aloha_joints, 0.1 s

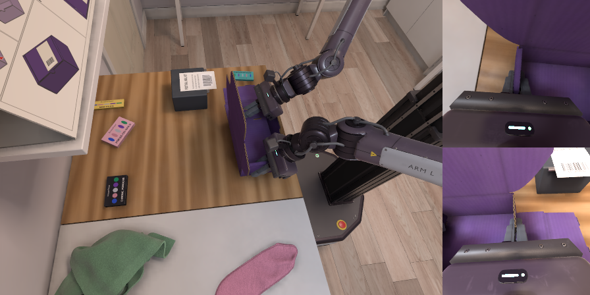R joints -3 25 -60 76 36 -18 38, 418 -125 27, 78 6 -62, 8 -100 0, 2. L joints 2 17 -59 77 28 -44 41, 413 66 22, 55 2 -83, 4 -100 0, 10. Torso joints 931. Base. Camera 569 315 668, -9 -46 -88, -99 13 4
[0.034, 0.289, -1.034, 1.344, 0.491, -0.774, 0.711, 0.09, -0.054, 0.432, -1.048, 1.322, 0.628, -0.321, 0.668, 0.02, 0.931, 0.000, 0.000, 0.000]

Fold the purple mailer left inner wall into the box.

[0.041, 0.267, -1.050, 1.271, 0.501, -0.712, 0.728, 0.07, -0.054, 0.434, -1.048, 1.325, 0.629, -0.325, 0.665, 0.00, 0.930, 0.000, 0.000, 0.000]
